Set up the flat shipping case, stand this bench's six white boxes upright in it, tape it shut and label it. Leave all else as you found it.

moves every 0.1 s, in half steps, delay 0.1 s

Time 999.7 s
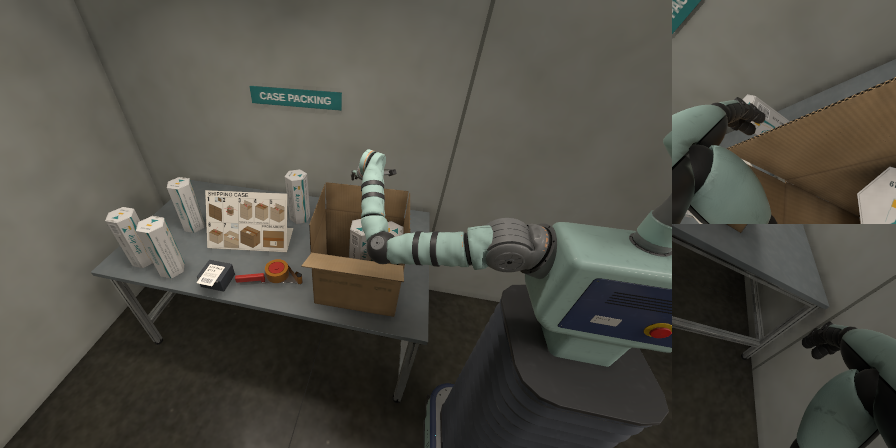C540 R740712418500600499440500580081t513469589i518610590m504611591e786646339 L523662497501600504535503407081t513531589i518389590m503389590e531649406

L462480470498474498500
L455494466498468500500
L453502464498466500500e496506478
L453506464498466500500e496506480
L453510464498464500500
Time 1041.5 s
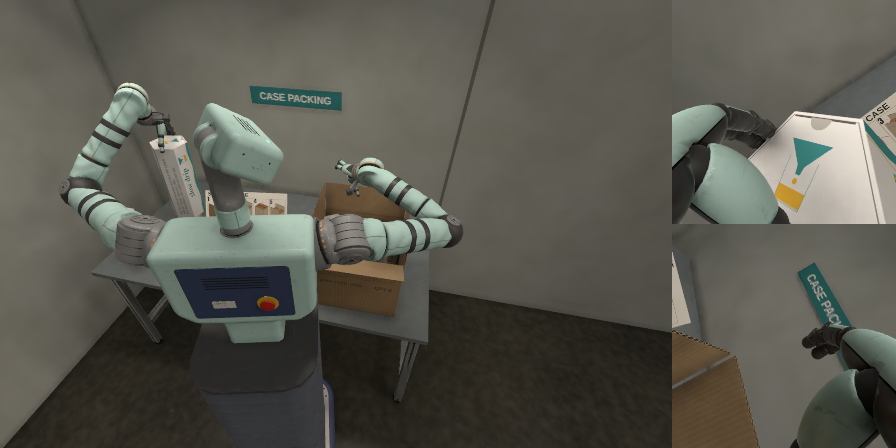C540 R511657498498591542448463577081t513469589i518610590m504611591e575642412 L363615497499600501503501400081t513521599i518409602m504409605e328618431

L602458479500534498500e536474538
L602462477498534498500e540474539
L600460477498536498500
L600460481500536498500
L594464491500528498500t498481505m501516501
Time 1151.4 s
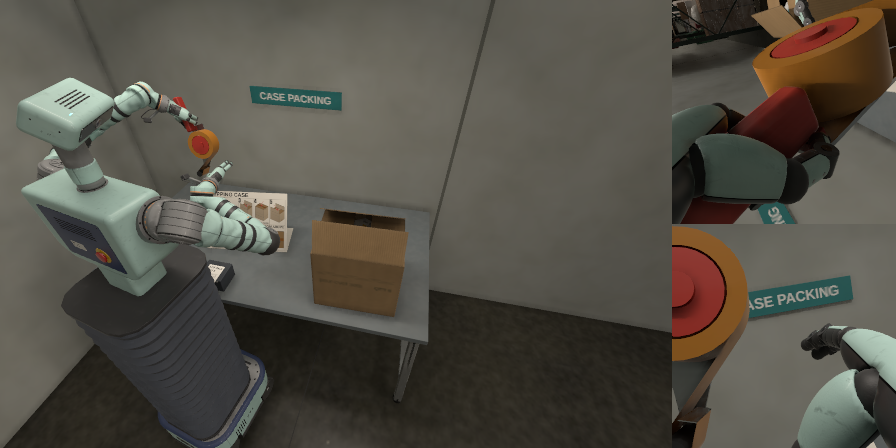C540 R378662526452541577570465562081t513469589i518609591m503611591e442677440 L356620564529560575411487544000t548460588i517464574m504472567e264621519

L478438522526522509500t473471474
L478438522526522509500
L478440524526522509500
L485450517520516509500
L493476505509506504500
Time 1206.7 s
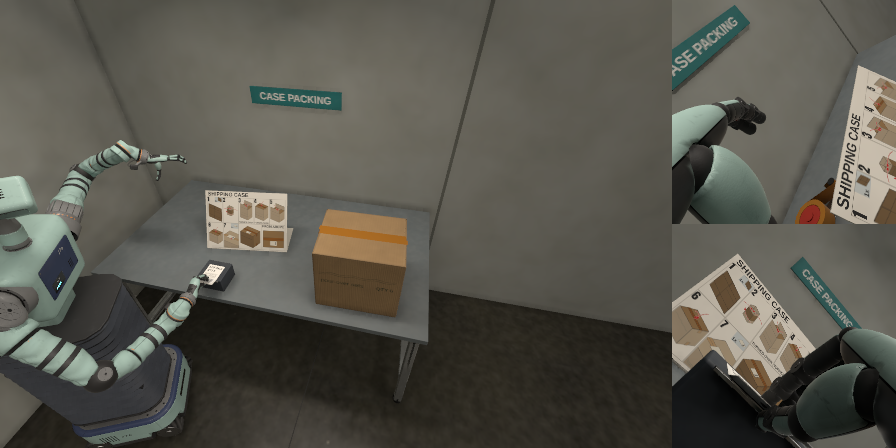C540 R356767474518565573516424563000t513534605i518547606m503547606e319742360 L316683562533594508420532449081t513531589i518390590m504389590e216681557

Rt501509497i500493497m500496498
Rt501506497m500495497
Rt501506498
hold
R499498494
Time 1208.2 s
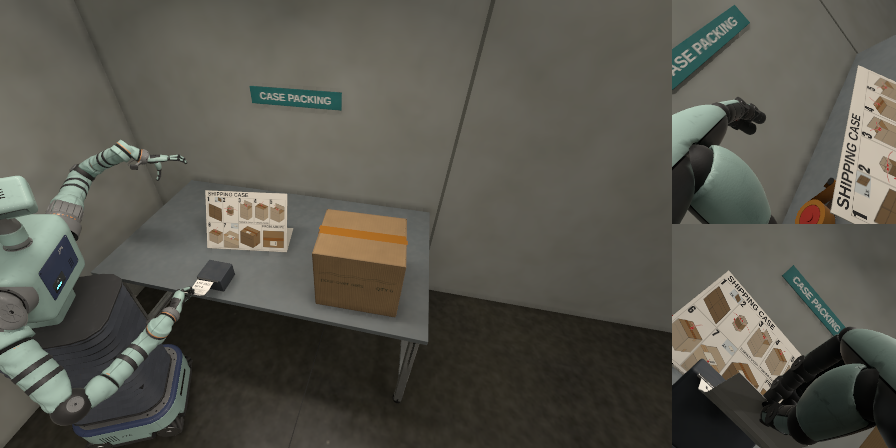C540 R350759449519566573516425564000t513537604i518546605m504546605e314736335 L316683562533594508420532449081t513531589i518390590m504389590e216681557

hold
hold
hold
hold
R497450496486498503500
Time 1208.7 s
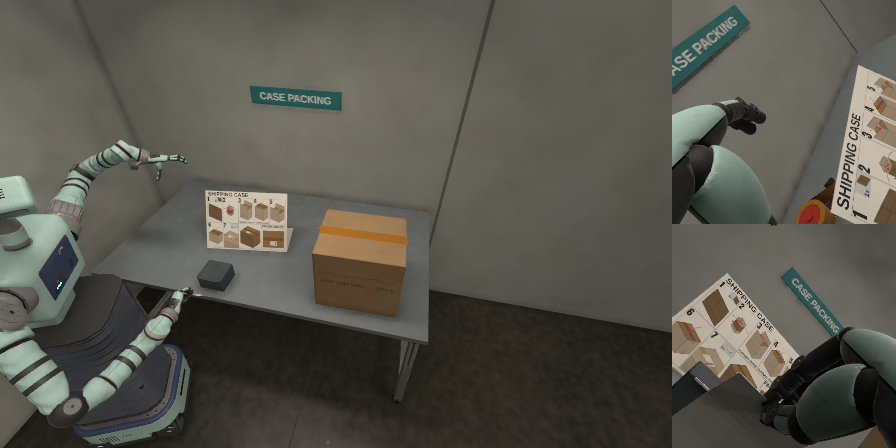C540 R350759449519565573516424563000t513537604i518546605m504546605e314735335 L316683562533594507420532449081t513531589i518390590m504389590e216681557

R495402495473498507500
R496388491467500508500
R496398491467500508500e585308507
R497436493479500506500e547370510
R499474494e515450505
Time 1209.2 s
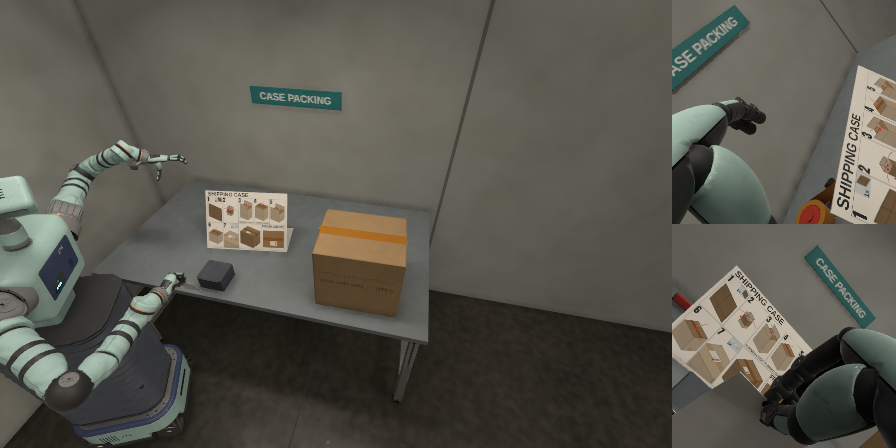C540 R349736448514582555520443580000t513537604i518546605m504546605e336696333 L316683562533594508420532449081t513531589i518390590m504389590e216681557

Re504488501
R499496496500500500500
hold
hold
hold
hold
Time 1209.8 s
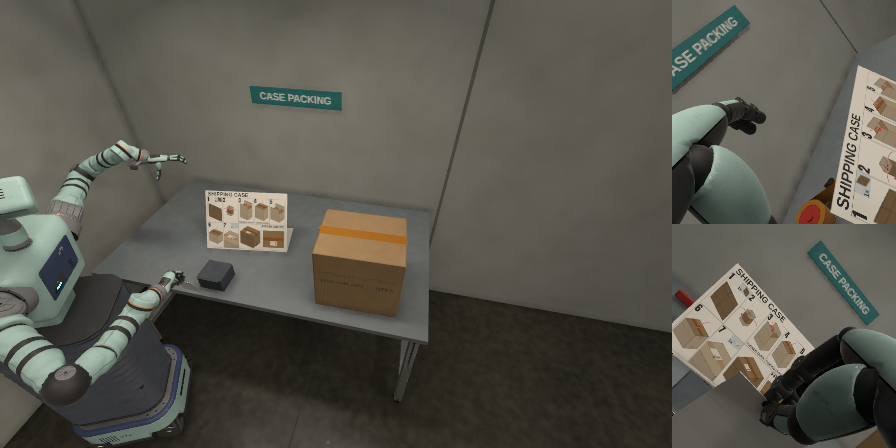C540 R349735447514583554520444580000t513537604i518546605m504546605e337694333 L316683562533594507420532449081t513531589i518390590m504389590e216681557

hold
R498498500
hold
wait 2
R500494498 L497494496
R499486496e496494499 L497486496e500490500
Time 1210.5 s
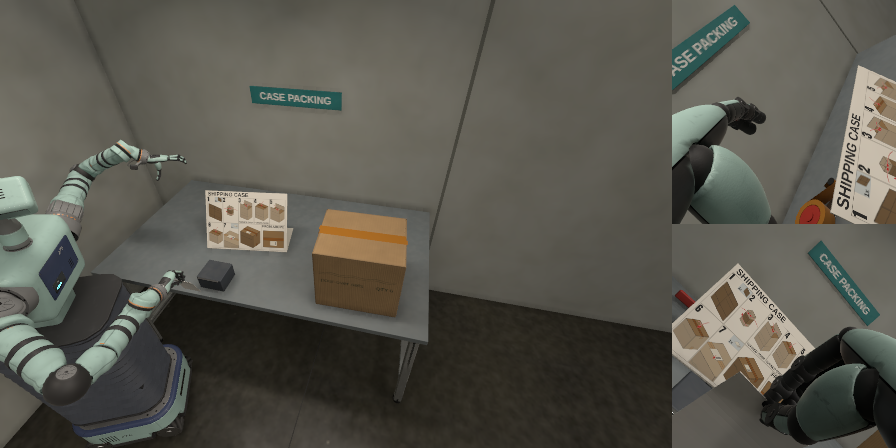C540 R349735448514583554520444580000t513537604i518546605m504546605e337694334 L316683562533594508420532449081t513531589i518390590m504389590e216681557

R497474496e489488498 L495474497e500478500
R498464498500500498500m500496498e488478500 L495464497e498466500
R498458498e488468500 L495458497e498458500
R498452498e488460500 L496452499e500454502
R498448498e488454500 L498446498e500450502
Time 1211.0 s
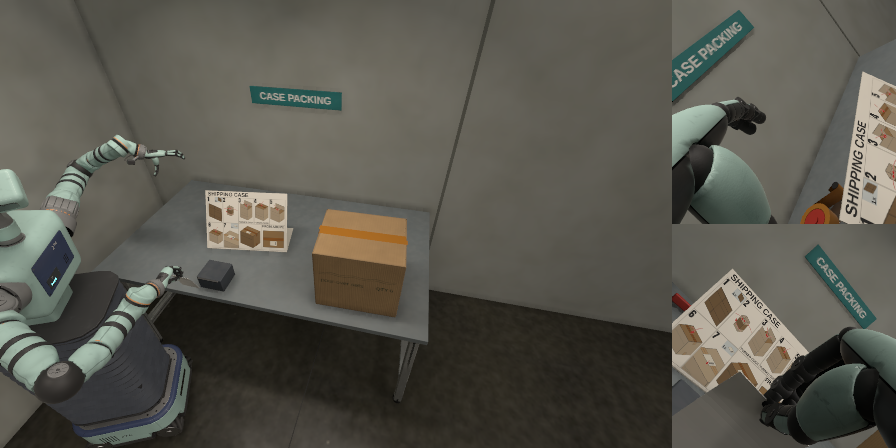C540 R349727447514583554520444581000t513537604i518546605m504546605e334686333 L315674562534594507420533449081t513531589i518390590m504389590e216672558

R498452498e488456502 L500450498502500498500e498448500
R500454498e490456502 L499454496e496448499
R499456496e490458502 L497456496500500500500e498450500
R499458496e490458502 L498456498e500452500
R498456498e493456503 L500454498e498450500
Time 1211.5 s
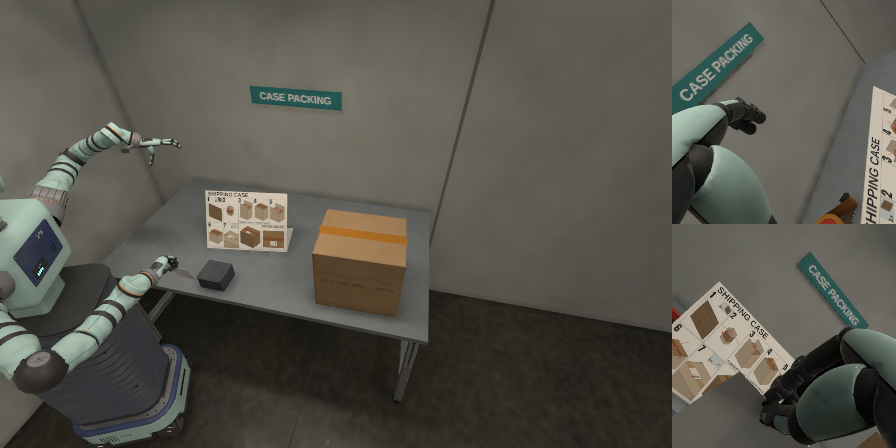C540 R349714447514583554520444581000t513537604i518546605m504546605e331674333 L315662562534594508420533449081t513531589i518390590m504389590e215658558

R498460498e493460503 L499458496e498454500
R500458498e492460501 L497458496e498454500
R500456498e492458501 L498456498e498452500
R498456498e494456501 L500454498e498450500
R498460498e494458501 L499458496e500454500
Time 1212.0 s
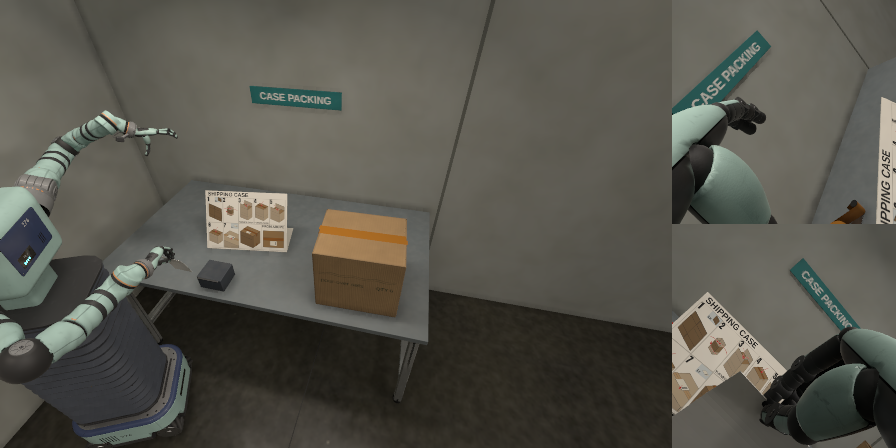C540 R349702447514583554520444581000t513537604i518546605m504546605e329662334 L315650562534594508421533449081t513531589i518390590m504389590e214645557

R500460498e494460501 L497460496e498456500
R500454498e494456501 L500454498e500452500
R497454496e494454501 L500452498e500450500
R497456496e496456501 L498454498500500500500e500452500
R498460498e496462503 L497460496e500458500
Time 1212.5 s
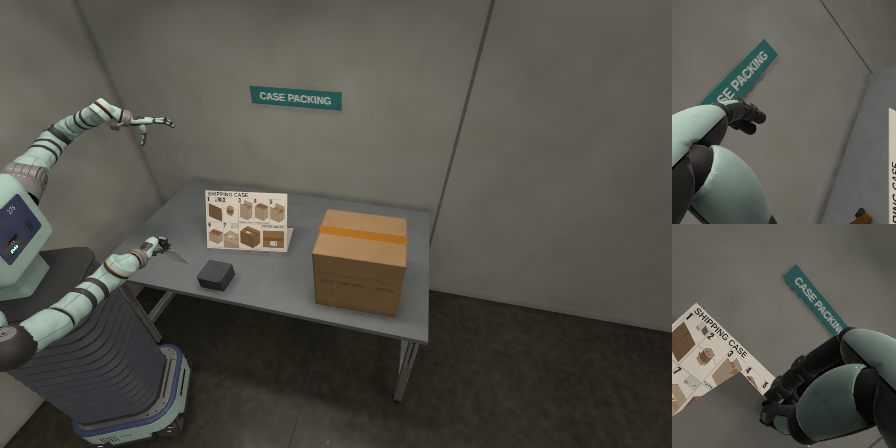C540 R349691447514583554520444581000t513537604i518546605m504546605e327650334 L316638562534594508420533449081t513531589i518390590m504389590e214632557

R500460498e496462503 L499458496e502458500
R500458498e496460501 L500456498e502456500
R497460496e496462501 L500460498e500460500
R497466496e496468501 L497466496500500500500e500464500
R500474498e496478501 L497476496e500474500
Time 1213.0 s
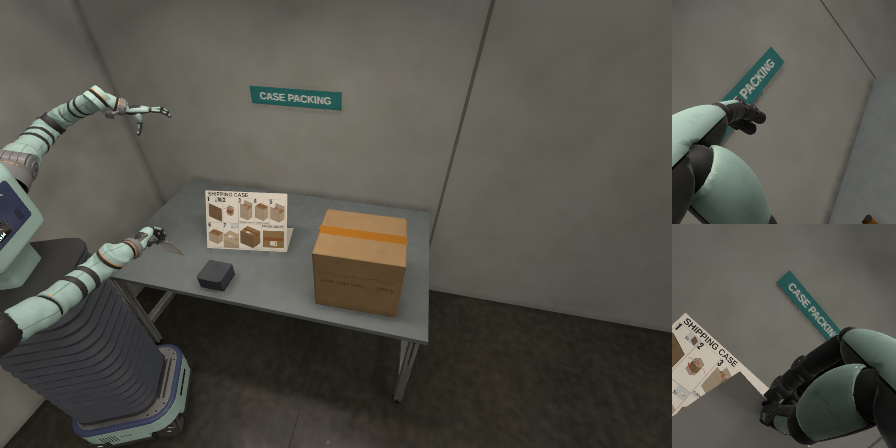C540 R349680447514583554520444581000t513537604i518546605m504546605e326640335 L316628562534594508420533449081t513531589i518390590m504389590e214621557

R500484498 L497484496e504490501
hold
hold
hold
hold
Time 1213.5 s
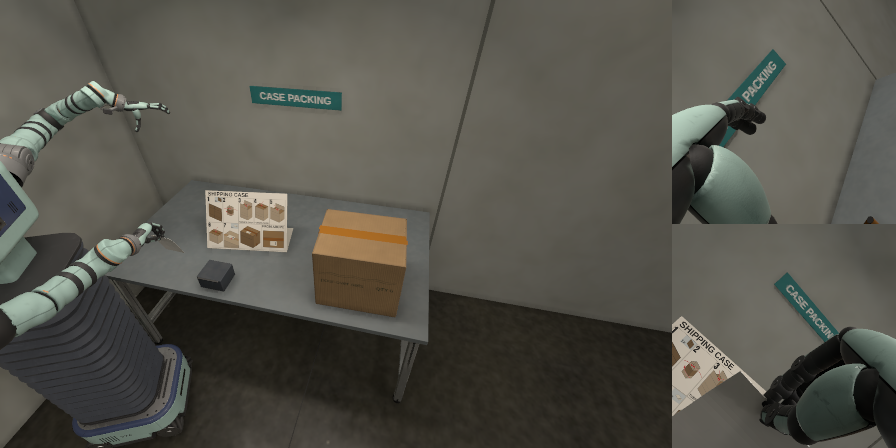C540 R350678448514583554520444581000t513537604i518546605m504546605e326638335 L316626562533594508420533449081t513531589i518390590m504389590e214620558

hold
R510496498508488501500
R524496500514476501500 L498494498
R532496498516472501500 L500494498
R534494498516470501500
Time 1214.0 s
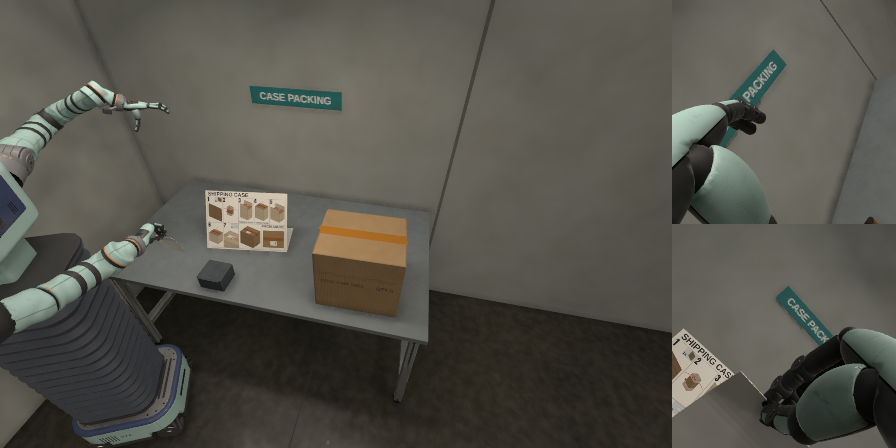C540 R353678448507579561511439578000t513537604i518546605m504546605e329631339 L316625562534594508420533449081t513531589i518390590m504389590e214620558

R532494498516470499500
R531494500516472499500
R528494499516472501500
R526494499516472501500
R516496499510484500500t502506498m500497499
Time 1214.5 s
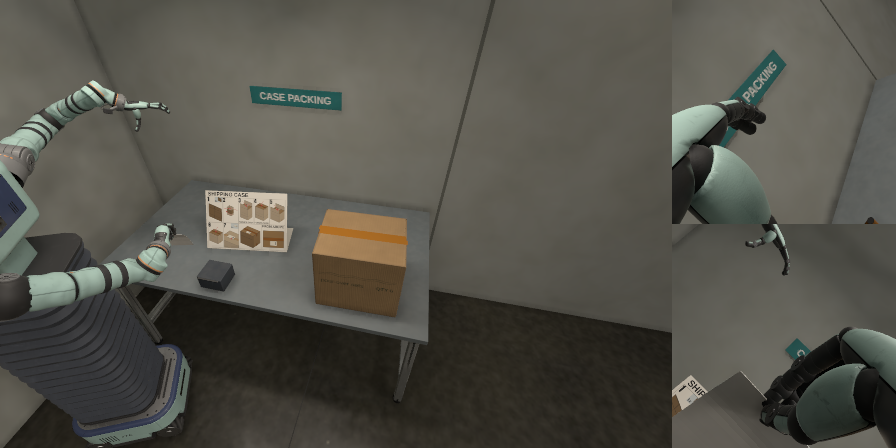C540 R362677448488568572490427568000t513537604i518546605m504546605e334630352 L316625562534594508420533449081t513531589i518390590m504389590e214620558

R504496497
R497494496500500500500
hold
hold
hold
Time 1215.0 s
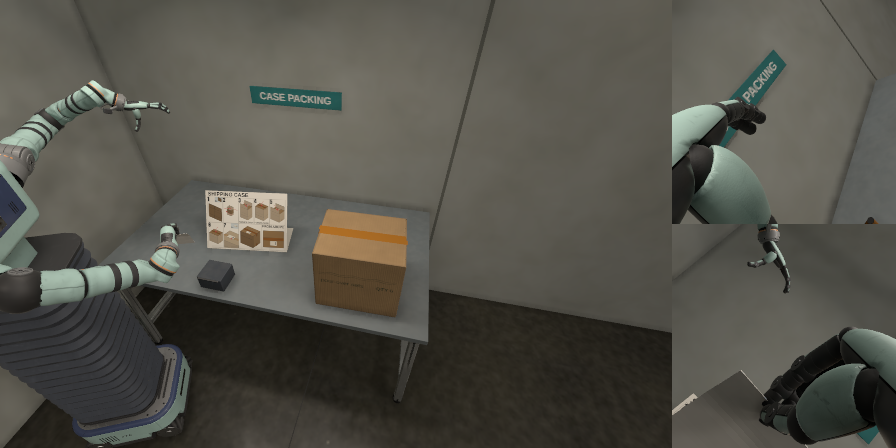C540 R363677449485567573487425565000t513536604i518546605m503546605e334630354 L316625562534594508420533449081t513531589i518390590m504389590e214620558

hold
L497494496
hold
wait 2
L497498496
L498508500498500502500
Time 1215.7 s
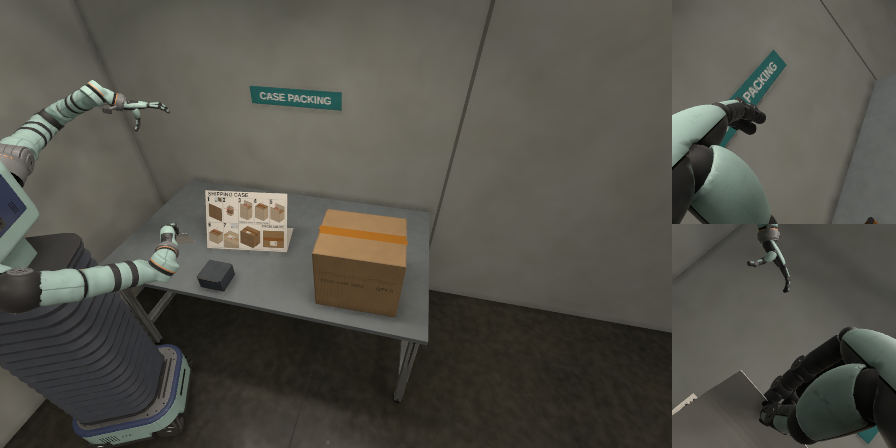C540 R363677449485567573487425565000t513536604i518546605m503546605e334630354 L316625562534594508420533449081t513531589i518390590m504389590e214620558

L499524508495502507500e505522503
R498498498 L502544512492506510500e515542505
L508566509488510512500e523558504
L520582498487516517500e537570503
L538598475486526521500e559576501
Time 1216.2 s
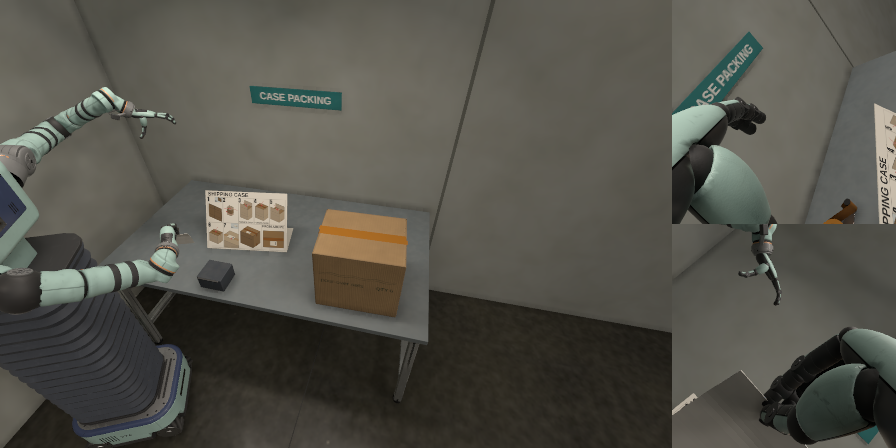C540 R363676449485567573487425565000t513536604i518546605m503546605e334630354 L318641564523597497414519453081t513531589i518390590m504389590e220632559

L556610443486536523500e581580497
L573604409488548523500e602574489
L582592375492560522500e618566478
L586576348498570521500e630550468
L580558330505574517500e639530458
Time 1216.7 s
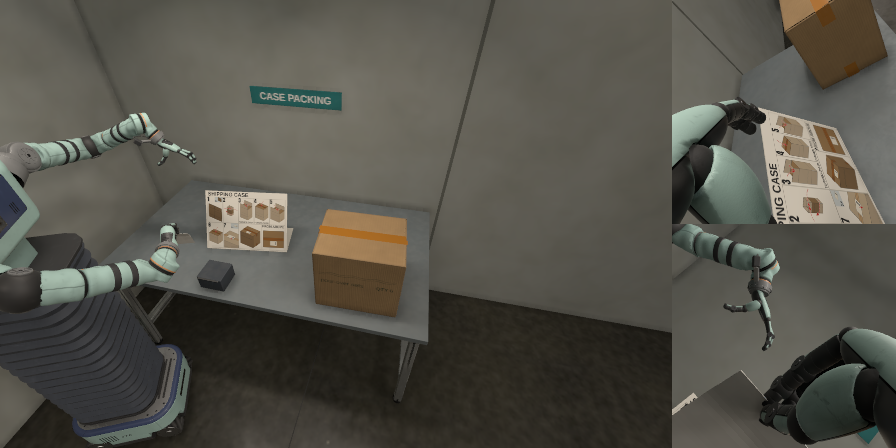C540 R363677449485567573487426565000t513536604i518546605m503546605e334631353 L338669536494599484400494500081t513531589i518390590m504389590e249651554

L568540329513576514500e633512451
L551524338516574511500e622494447
L535510359518566507500e606482448
L522504386519554505500e585478452
L511500417517542503500e564480460
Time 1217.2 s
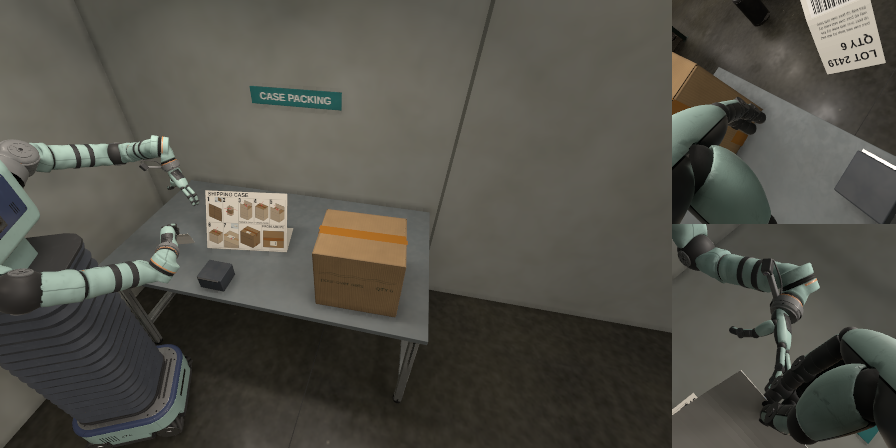C540 R363677448485567573487425565000t513536604i518546605m503546605e334631353 L351677497480597510421478558081t513531589i518390590m504389590e280648541

L504496446511528502500e542484472
L500498476506514499500
hold
hold
hold
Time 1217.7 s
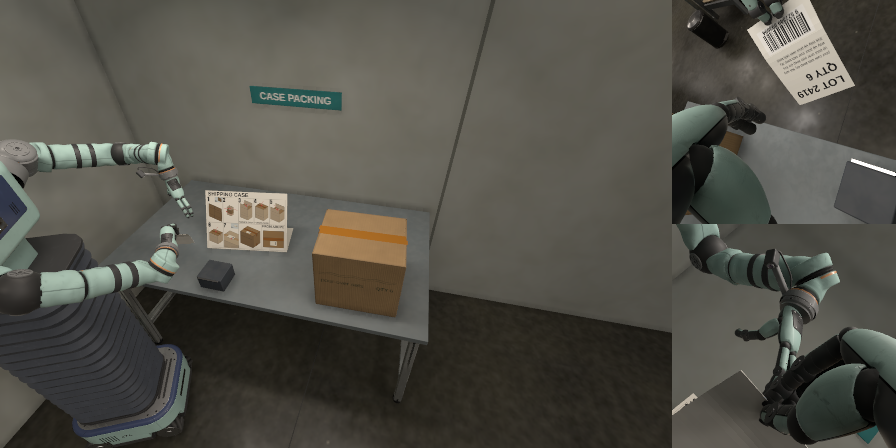C540 R363677448485567573487425565000t513536604i518546605m503546605e334631353 L352677490481597518430474567081t513531589i518390590m504389590e285646537

hold
hold
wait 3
B500499501
B501496503
B503490506
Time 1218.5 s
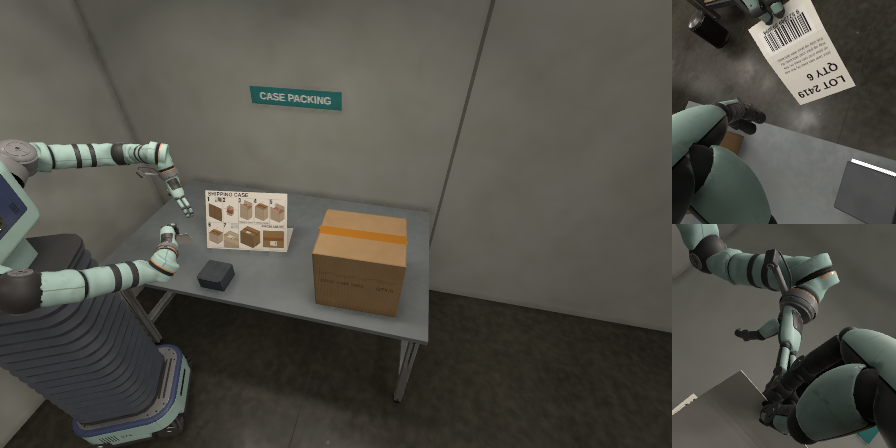C540 R363677449485567573487426565000t513536604i518546605m503546605e334631353 L352677490482597518430474566081t513531589i518390590m504389590e285646536

L499498496 B505485509
B507480513
B508474516
Rt500506498 B510469519
B512465522
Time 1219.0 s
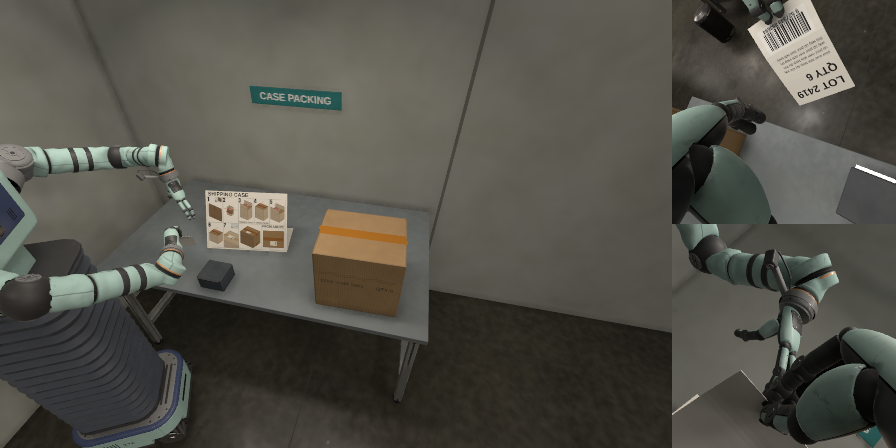C540 R368677444481567572483425565000t513536604i518546605m503546605e345631347 L355677485481597517426474562081t513531589i518390590m504389590e286647527

B513460525
B514456528
B516452530
B518448532
B519445535
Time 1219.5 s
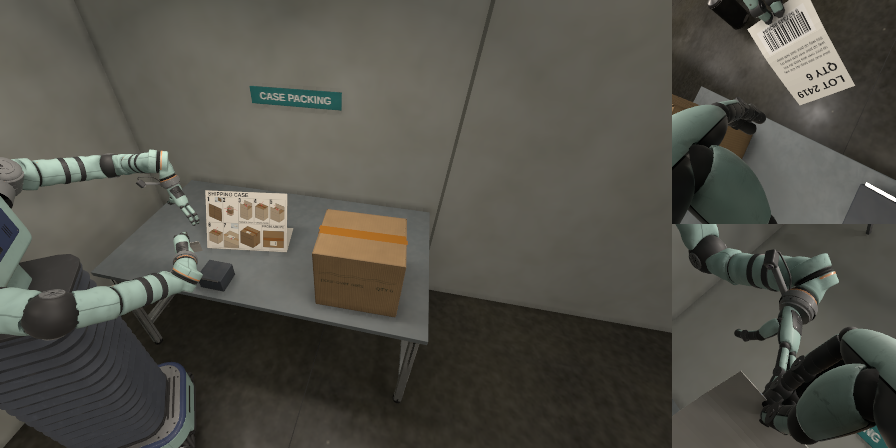C540 R379677435473567569476426562000t513536604i518546605m503546605e367631336 L361677474479597514420474554081t513531589i518390590m504389590e288647509

B520442537
B521439538
B522437540
B522435541
B523433542
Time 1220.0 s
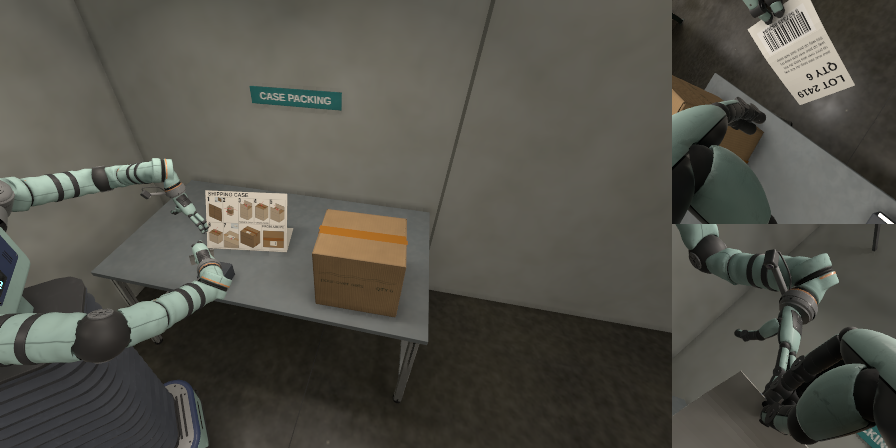C540 R396677425463567565467425558000t513536604i518546605m503546605e398631326 L372677461477597511413474541081t513531589i518390590m504389590e294647485

B524432543
B524432543
B524432543
B524432543
B524432543
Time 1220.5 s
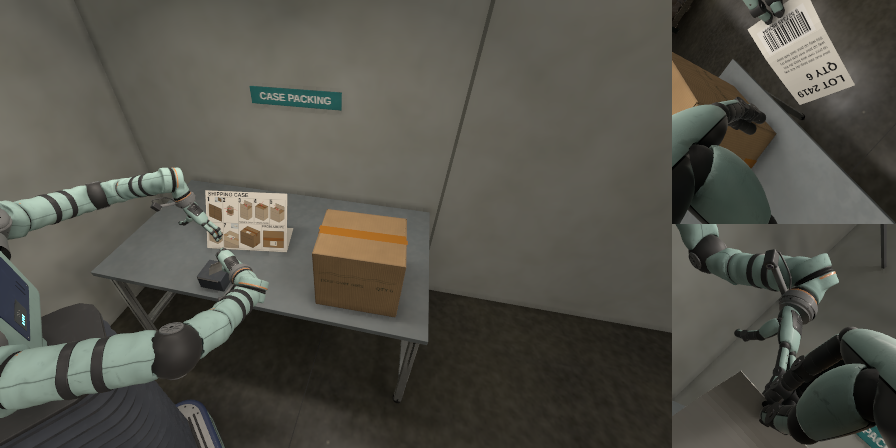C540 R416677417453567558458425552000t513536604i518546605m503546605e434631320 L387677449475597507407474526081t513531589i518390590m504389590e306647459

B523433542
B523435541
B522436540
B521438539
B520441537
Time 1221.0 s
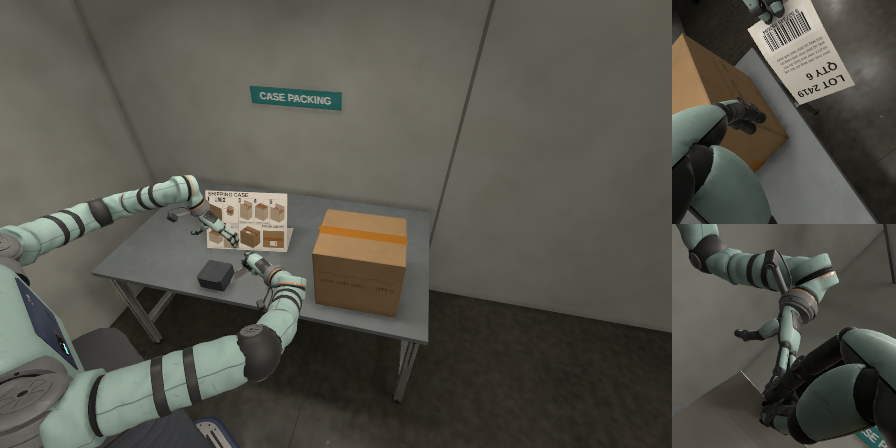C540 R436677413444567549451425544000t513536604i518546605m503546605e469631320 L402677439474597503404474511081t513531589i518390590m504389590e320647437

B519444535
B518447533
B517451531
B516455529
B514460526
